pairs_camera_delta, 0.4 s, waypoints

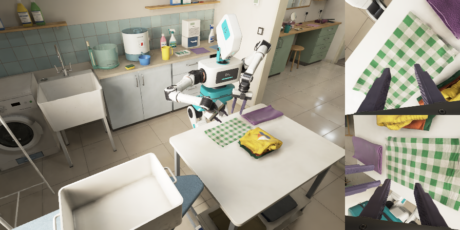R 338 18 1343, 56 33 76, -66 74 17, 49. L 459 -22 1439, -10 85 52, 98 17 -10, 49. Base. Camera 952, -3 -82 -57

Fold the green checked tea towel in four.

R: position x=+21 y=+15 z=-11 rotation rx=-7.3 ry=-13.9 rz=+8.3 | L: position x=+0 y=+1 z=+1 | base forward=+0 left=+0 turn_left=+0.0
